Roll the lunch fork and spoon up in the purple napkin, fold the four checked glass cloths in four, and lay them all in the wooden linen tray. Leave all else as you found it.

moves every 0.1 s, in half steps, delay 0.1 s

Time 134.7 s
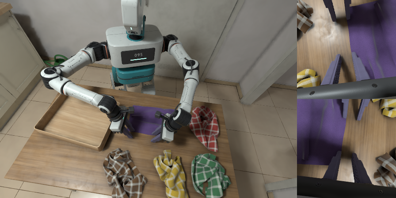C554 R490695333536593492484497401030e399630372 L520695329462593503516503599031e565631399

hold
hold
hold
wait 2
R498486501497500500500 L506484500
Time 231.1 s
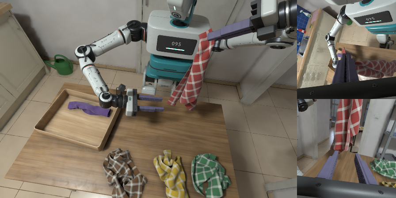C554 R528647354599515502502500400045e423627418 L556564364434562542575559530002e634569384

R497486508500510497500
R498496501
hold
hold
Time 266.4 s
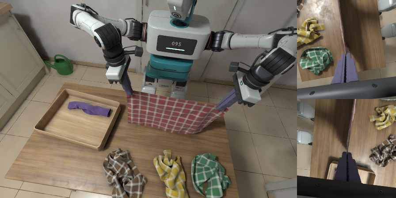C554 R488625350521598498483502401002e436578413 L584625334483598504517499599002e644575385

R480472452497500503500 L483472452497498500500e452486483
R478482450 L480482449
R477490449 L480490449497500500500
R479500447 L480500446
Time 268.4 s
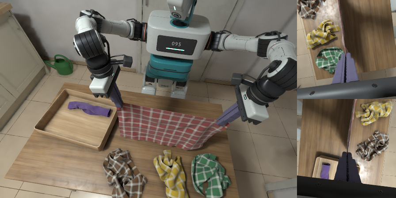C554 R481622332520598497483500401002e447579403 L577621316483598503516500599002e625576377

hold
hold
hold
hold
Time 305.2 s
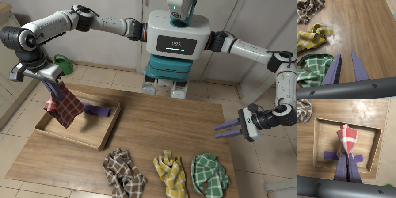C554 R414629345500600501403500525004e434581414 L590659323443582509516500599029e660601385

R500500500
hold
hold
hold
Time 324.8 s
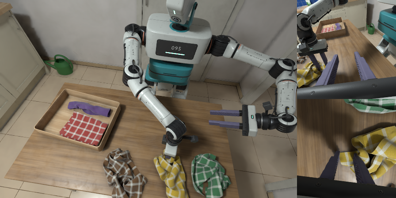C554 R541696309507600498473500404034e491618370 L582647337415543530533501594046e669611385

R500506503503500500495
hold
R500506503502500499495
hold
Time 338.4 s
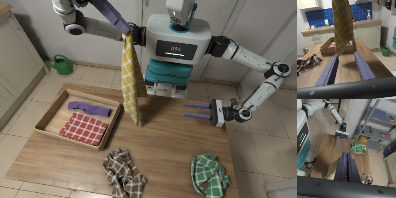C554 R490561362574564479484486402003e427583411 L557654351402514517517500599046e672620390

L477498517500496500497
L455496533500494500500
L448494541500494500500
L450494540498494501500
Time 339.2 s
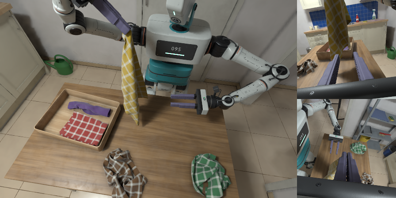C554 R490561362574564479484487402003e427583411 L537653365401514508508500600040e670623388

L445500528500496500500
L443502520
L439506512
L441506508
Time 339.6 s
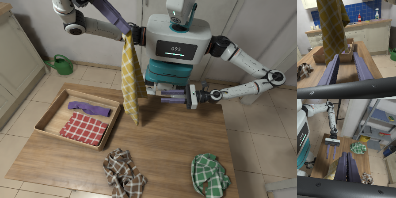C554 R490561362574564479483486402003e427583411 L524653370401514507507500600040e663628379

L464504504
hold
hold
hold
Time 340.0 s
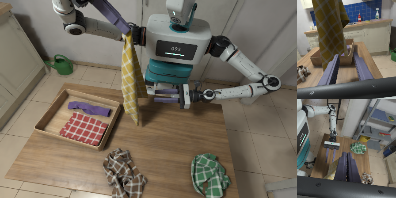C554 R490561362574564479484486402003e427583411 L519654370401514507507500600040e659629376

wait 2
L500500500
hold
L496500501
L484502500
L474504501500500500497
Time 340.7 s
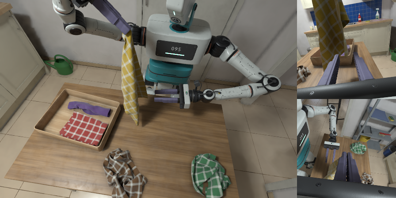C554 R490561362574564479484486402003e427583411 L518654370401514507507500600040e658630375

L469506503
L469506503
L469504503500498500496
L469504500500498500497
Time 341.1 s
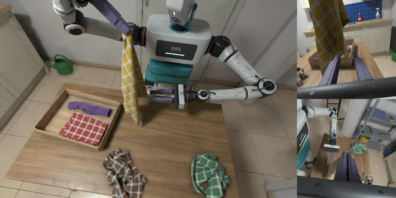C554 R490561362574564479483487402003e427583411 L511655371401514506506500600036e652632370

L467504502
L471504503
L486502502
L497500500
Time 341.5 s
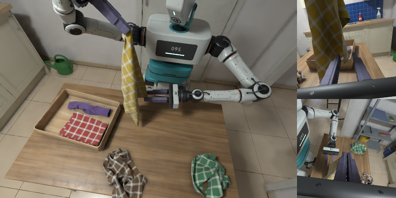C554 R490561362574564479484486402003e427583411 L505656371401514506506500600034e646634367

L500500500500500500492
hold
L500500500500500500492
hold
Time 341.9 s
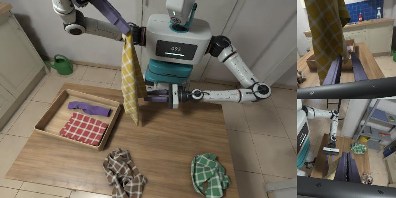C554 R490561362574564479484486402003e427583411 L505656371401514506506500600018e646634367

L500500500500500500492
hold
L500500500500500500496
hold
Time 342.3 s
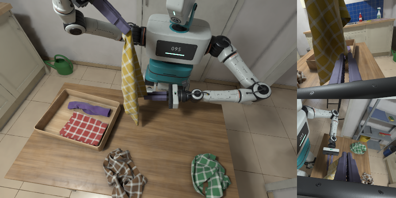C554 R490561362574564479484487402003e427583411 L505656371401514506506500600003e646634367

L500500500500500500497
hold
hold
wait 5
R495500497 L515494493500500494500
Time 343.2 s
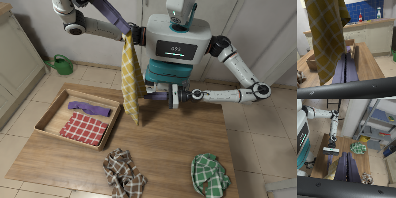C554 R490561362574564479484486402003e427583411 L505656371401514506506500600002e646634367

R491498492 L527488485499502490500
R491498489 L534486481498502488500
R490500488503500500500 L539486478498502486500
R488502486 L543482474499502483500
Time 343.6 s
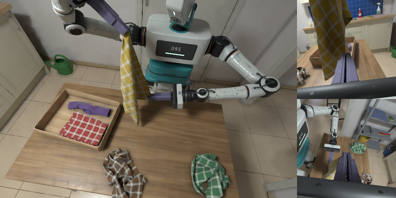C554 R488561360574564479484487402003e428582410 L513653367403522507507500600002e651619368

R488502486 L543480474499502483500
R488504486 L546478471497500481500e514396522
R488506486503500500500 L549476471497500481500e509394529
R487508485 L551474467497502479500e506398535
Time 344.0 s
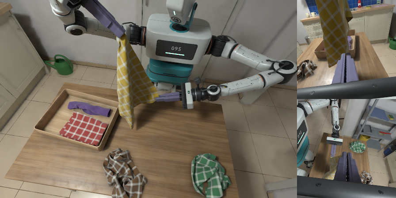C554 R485562357574564480484489402003e428582409 L523648361407535507508501600002e654597373

R487512482 L552474466497502479500e498406538
R489514481501500502500 L552474466497502479500e495414541
R490516482503500500500 L552472466496502477500e496432538
R492520481503500500500 L553470463498504476500e499450533
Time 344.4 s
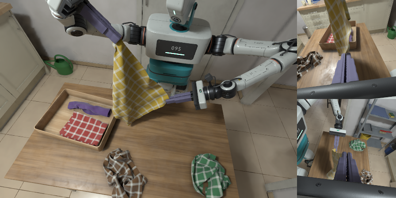C554 R483565353574565481484490402003e429583408 L534642355412548507509501600002e655583380

R492524481503500500500 L553472463498502476500e501466526
R492528481503500500500 L553474463496502474500e501476520
R494532481503500500500 L553472463496502474500e500484513
R496536480 L551474462498502476500e497492505
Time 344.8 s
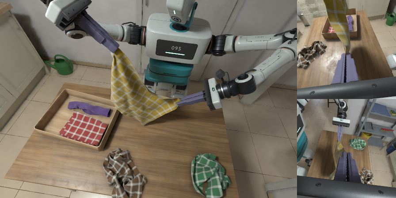C554 R481571348574565483484493402003e428586407 L547635346424565507511501599002e655574387

R496538480503500500500 L550474460496502477500e493496498
R499542480 L549476461496504474500e491498492
R499546480503500500500 L545478464496502474500e488500486
R499548480503500500500 L543480464496502477500e486504483
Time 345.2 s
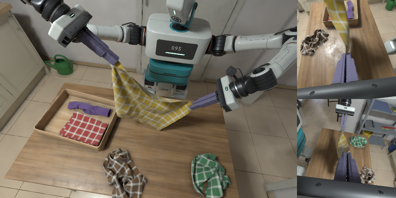C554 R481581344574566484484494402003e426591406 L558629337438578507512502599002e654574385

R503550482503500500500 L541480462496502477500e482502481
R506552479503500500500 L540480463498502476500
R504554480503500500500 L537482466497502479500
R506554482503500500500 L535484467497502479500
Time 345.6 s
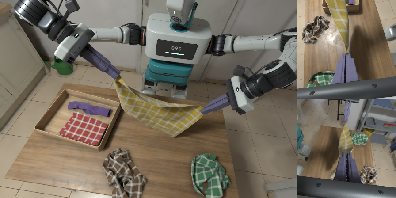C554 R481592339574566486484497401003e425596405 L567625330452587506514501599002e649572382

R509554482 L534484469497502479500
R510554481501500502500 L529484470496502480500
R510552484503500500500 L527488470496500480500
R510550484 L525488474497500481500
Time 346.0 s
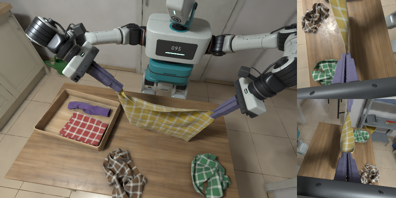C554 R483603336573567487484498401003e424601405 L573622324464593505515501599002e643569380

R510548484 L522488476499502483500
R511546485503500500500 L520490478497502484500
R511542488 L516492479498502486500
R511538488e498508501 L514492480498500486500
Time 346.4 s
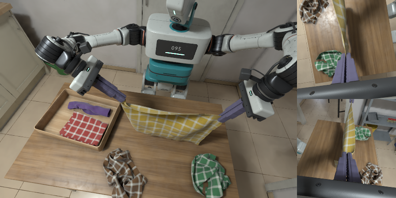C554 R486613332573567488484500401003e423606404 L578619318476597504516500599002e636567378

R509532489 L513492484498500488500
R506516495 L506494492
L503498497
R500500500
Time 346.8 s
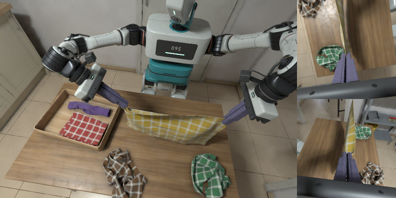C554 R488619331573567488484500401003e423607404 L580618315483598503516500599002e631566376

hold
hold
hold
hold
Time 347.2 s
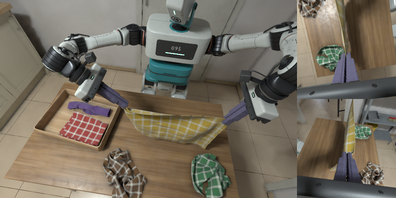C554 R488619331573567488484500401003e423607404 L580618315483598503516500599002e631566376

hold
hold
hold
hold
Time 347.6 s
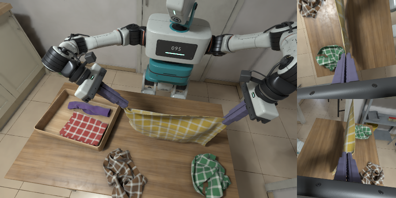C554 R488619331573567488484500401003e423607404 L580618315483598503516500599002e631566376

hold
hold
hold
hold
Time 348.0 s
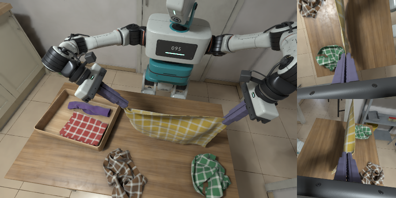C554 R488619331573567488484500401003e423607404 L580618315482598503516500599002e631566376

hold
hold
hold
hold
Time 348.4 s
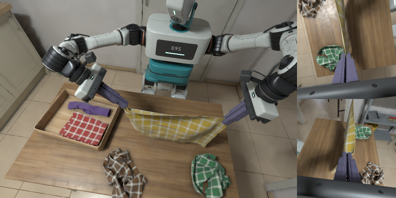C554 R488619331573567488484500401003e423607404 L580618315482598503516500599002e631566376

hold
hold
hold
hold
